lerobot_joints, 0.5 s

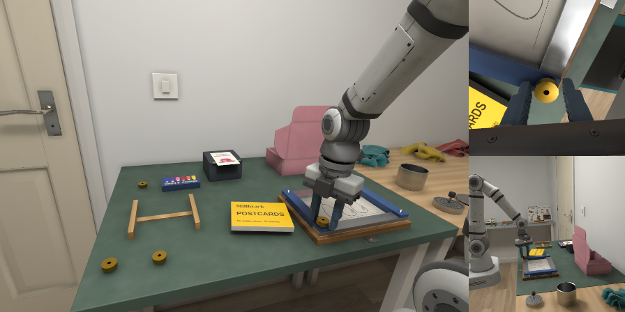R joints 13 0 142 0 37 -121, 349 -68 55, 1 0 -100, -96 -29 -1, 36. Torso joints 377. Camera 28 327 376, 84 -41 -35, -43 -90 4
{"j1.pos": 13.4, "j2.pos": 0.2, "j3.pos": 142.0, "j4.pos": 0.4, "j5.pos": 37.5, "j6.pos": -120.8, "grip.pos": 33, "t1.pos": 377.2}

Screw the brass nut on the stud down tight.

{"j1.pos": 13.1, "j2.pos": 0.2, "j3.pos": 142.0, "j4.pos": -0.2, "j5.pos": 37.4, "j6.pos": -162.8, "grip.pos": 15, "t1.pos": 377.2}
